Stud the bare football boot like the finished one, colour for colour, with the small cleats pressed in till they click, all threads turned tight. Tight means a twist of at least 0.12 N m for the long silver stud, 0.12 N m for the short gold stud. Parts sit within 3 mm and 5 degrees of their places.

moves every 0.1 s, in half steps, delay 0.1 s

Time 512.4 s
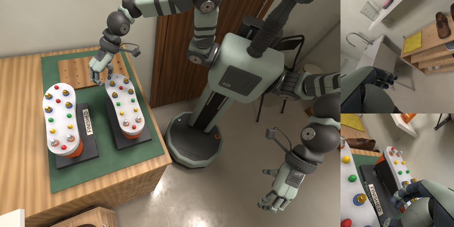C557 R446623363500600500433500425024t513521604i520558605m505558605r491534555e524551389 L586618269501600500537500593081t513510603i518411604m503411605r489410602e653558328

R404498550
R404500548
R404506548
R408516548
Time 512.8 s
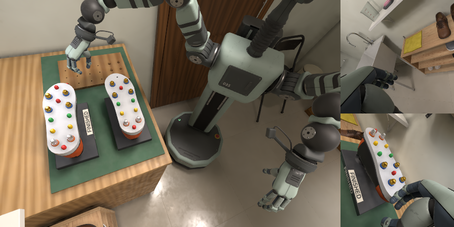C557 R427623373500600501434500425024t513521604i520558605m505558605r491534555e505559400 L586618269501600500537500593081t513510603i518411604m503411605r489410602e653558328

R415536545
R423554541
R429568536
R434576532
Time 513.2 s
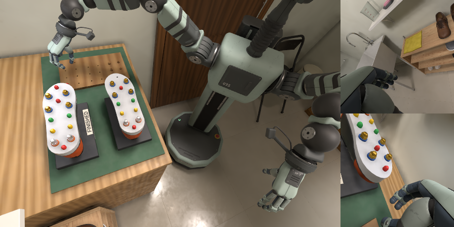C557 R408633382500600501434501425024t513521604i520558605m505558605r491534555e488575410 L586618269501600500537500593081t513510603i518411604m503411605r489410602e653558328

R448584526
R464592521
R479586512
R492572505
